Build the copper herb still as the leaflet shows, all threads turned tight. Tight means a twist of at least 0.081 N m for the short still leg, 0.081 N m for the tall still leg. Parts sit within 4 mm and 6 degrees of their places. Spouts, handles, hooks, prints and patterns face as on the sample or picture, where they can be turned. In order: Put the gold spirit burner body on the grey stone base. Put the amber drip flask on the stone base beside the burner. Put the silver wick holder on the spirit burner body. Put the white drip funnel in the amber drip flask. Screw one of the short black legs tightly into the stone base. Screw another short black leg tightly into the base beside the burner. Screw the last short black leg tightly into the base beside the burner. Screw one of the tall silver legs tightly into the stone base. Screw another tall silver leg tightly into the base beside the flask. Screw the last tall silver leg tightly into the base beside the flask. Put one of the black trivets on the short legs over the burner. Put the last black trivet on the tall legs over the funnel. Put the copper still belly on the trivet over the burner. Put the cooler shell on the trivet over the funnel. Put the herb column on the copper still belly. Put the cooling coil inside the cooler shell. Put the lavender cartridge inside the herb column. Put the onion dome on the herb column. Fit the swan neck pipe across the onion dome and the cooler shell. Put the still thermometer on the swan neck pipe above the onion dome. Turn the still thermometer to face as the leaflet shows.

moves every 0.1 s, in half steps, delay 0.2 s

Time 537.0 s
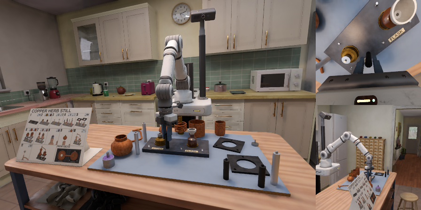C511 R506581431500600500569500428025e526461498

R502500501500374500500
R500500500500374500500
R500500500500374500500
R500498500500372500500
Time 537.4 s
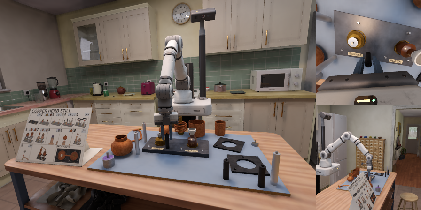C511 R506581431500600500600500510025e526461498

R500500500500372500500
R499500502500374500500
R500500500500374500500
R500498500500374500500
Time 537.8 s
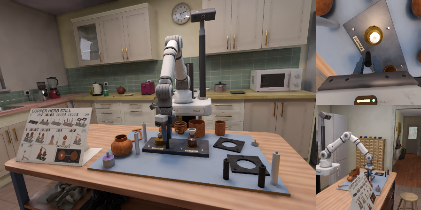C511 R506581431500600500554500584025e526461498

R502498501499372502500
R502500501499372502500
R500500500500374500500
R500500500500382500500
